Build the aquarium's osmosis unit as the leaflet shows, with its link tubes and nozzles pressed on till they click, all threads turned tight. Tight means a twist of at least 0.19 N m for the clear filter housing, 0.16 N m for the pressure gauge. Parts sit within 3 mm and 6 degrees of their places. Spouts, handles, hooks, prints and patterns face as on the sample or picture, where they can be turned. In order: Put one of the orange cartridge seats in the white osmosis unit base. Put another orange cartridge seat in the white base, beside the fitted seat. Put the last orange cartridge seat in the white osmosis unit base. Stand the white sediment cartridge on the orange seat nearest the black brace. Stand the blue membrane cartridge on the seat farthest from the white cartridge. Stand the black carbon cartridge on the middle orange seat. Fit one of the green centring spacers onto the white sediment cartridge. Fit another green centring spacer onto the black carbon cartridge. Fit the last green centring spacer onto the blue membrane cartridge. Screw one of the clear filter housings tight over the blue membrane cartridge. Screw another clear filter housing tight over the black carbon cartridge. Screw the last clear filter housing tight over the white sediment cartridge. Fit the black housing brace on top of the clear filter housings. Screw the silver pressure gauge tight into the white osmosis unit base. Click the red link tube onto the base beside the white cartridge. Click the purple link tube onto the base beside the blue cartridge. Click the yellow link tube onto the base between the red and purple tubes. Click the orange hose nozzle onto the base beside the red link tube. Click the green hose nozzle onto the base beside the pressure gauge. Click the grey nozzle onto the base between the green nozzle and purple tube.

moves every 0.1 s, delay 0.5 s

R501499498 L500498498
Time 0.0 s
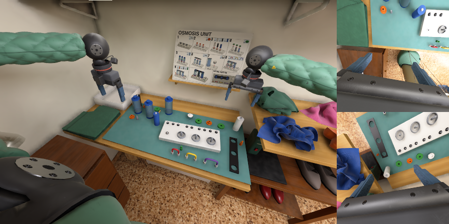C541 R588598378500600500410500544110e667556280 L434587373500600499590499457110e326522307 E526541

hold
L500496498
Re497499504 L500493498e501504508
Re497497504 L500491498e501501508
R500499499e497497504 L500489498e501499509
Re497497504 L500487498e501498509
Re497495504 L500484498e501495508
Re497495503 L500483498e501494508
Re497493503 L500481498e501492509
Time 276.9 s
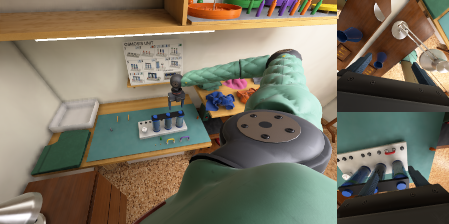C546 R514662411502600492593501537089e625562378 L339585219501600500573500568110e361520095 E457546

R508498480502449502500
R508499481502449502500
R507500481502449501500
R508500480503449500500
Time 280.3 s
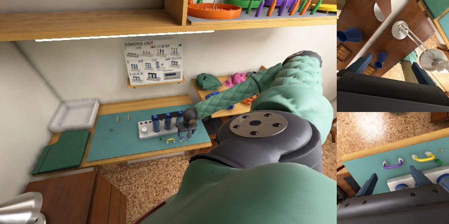C546 R529690372498600509402500482089e632564372 L338585220501600500573500568110e360521096 E457546

R501503499
hold
hold
R500499500500499500471
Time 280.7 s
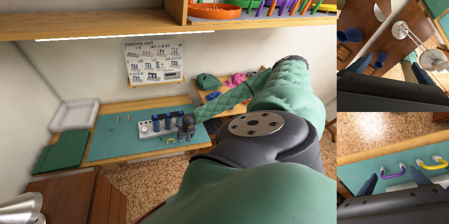C546 R529702372498600509402500482089e629569374 L338586220501600500573500568110e360521095 E457546

hold
hold
R501499499
hold
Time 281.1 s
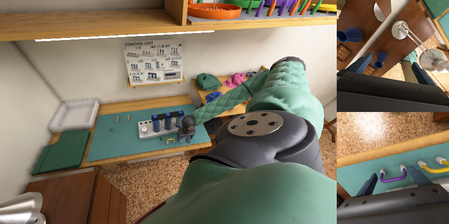C546 R529703372498600509402500482089e628569375 L338585220501600500573500568110e360521096 E457546

hold
hold
hold
R501488499500500500490
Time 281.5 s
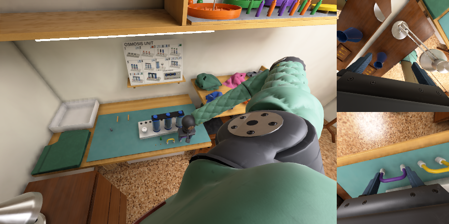C546 R529703372498600509402500481066e628569375 L338585220501600500573500568110e360521095 E457546

R501476500
R500461500
R500449499
R497443502
R493445505
R487447509
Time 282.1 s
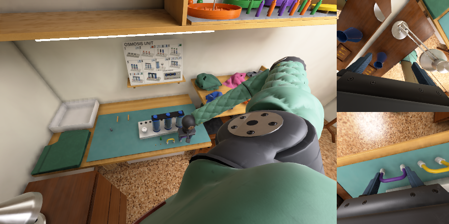C546 R529700372498600509402500481066e630567373 L338585220501600500573500568110e360521095 E457546

R481452513500503500500
R475459517499513501500
R473468519498526502500
R472477520497539503500
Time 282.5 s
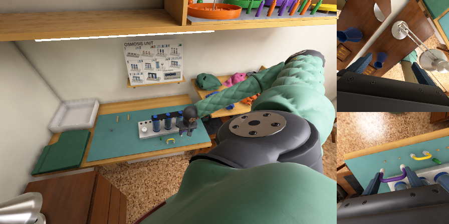C546 R528679373498600509402500481066e637558368 L338585220501600500573500568110e360521096 E457546

R472484519497548503500
R473489517497552502500e474511523
R475492516497553502500e474508521
R475494517497555502500
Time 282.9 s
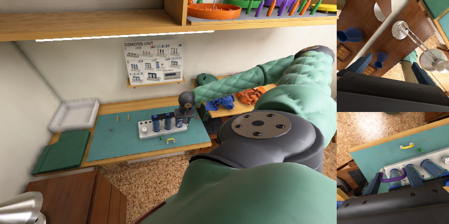C546 R519660379498600508400499495066e635557370 L338586220501600500573500568110e360521096 E457546

R476497516497554501500
R477499515498552500500
R477499515498553499500
R477500515498554499500e471508518
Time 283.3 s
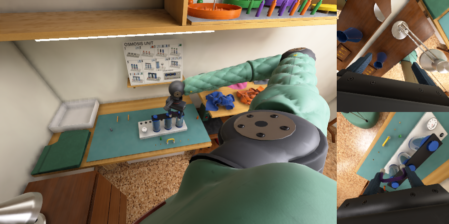C546 R506653388499600503426497568066e627561377 L338586220501600500573500568110e361521095 E457546

R477501515498553499500
R475500517498553498500
R474502517498552497500
R472505518498551497500
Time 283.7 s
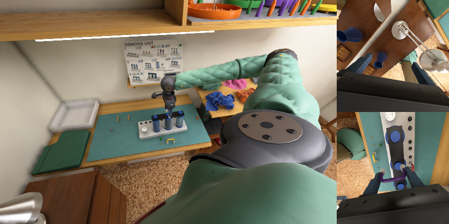C546 R496653394500600500488500599066e617566384 L338586220501600500573500568110e361521095 E457546

R472510519498547497500
R473522518499536497500e465516514
R477533515500521498500e466517512
R486543509501509499500e472519508
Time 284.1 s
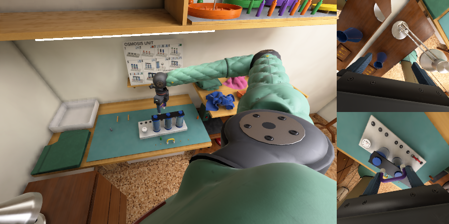C546 R486653401501600495563503578066e605569390 L339585219501600500573500568110e361520095 E457546

R494550504500503500504
R499546501
R501540500
R502527499
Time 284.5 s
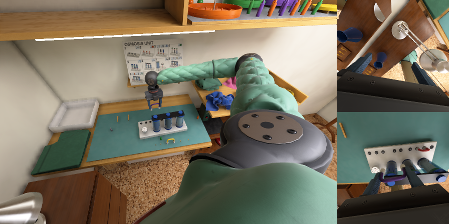C546 R473663410502600491596500527066e593576395 L339586219501600500573500568110e362520095 E457546

R502515499
R501507499
R500503500
hold
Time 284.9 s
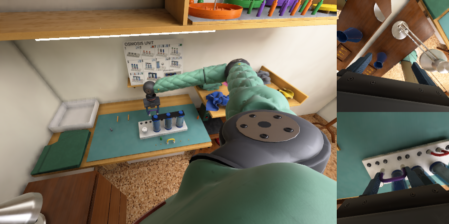C546 R471681411502600491597500524066e587584396 L339585219501600500573500568110e362520094 E457546

R501499499
hold
hold
R502504499
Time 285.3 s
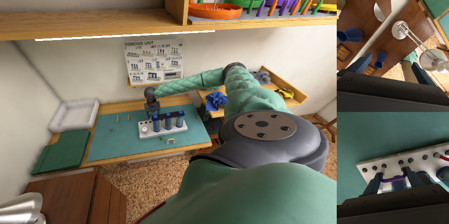C546 R471688411502600491597500524066e585586396 L339585219501600500573500568110e362520095 E457546

R502509499
R501511499
R501510499
R501508499
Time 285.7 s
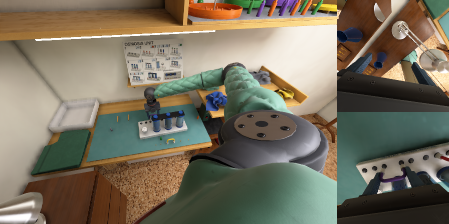C546 R471688411502600491597500525066e586586396 L339585219501600500573499568110e362520095 E457546

R501505499
R501503499
hold
R501501500
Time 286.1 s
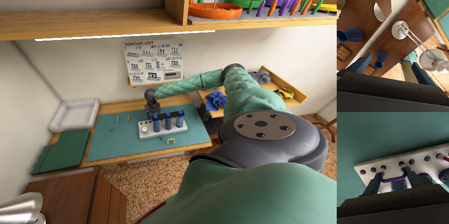C546 R471693411502600491597500525066e585588395 L339585219501600500573500568110e362520095 E457546

hold
hold
R501504500
R502507499
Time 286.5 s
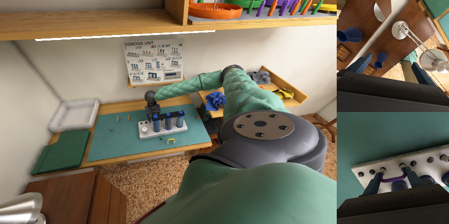C546 R471694411502600491597500525066e584588395 L339585219501600500573499568110e362520095 E457546

R502510499
R502513499e492505501
R502515499e492505501
R502515499
